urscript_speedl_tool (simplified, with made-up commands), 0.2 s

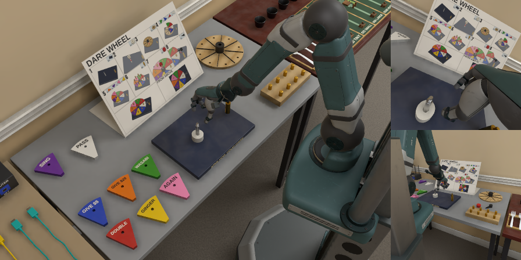R 10 1137 967, -22 96 -16, -61 0 79, 33, tips 15 14 124, 15 80 126, 6 43 74. Base. Camera 1224, 0 78 62, 100 1 0

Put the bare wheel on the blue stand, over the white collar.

speedl(in_tool([-0.192, 0.182, -0.056, -0.13, -0.17, 0.27]), a=5)
rq_move(168)
set_thumb([0.000, 0.000, 0.000])
set_index([0.000, 0.000, 0.000])
set_middle([0.000, 0.000, 0.000])
set_base([0.000, 0.000, 0.00])
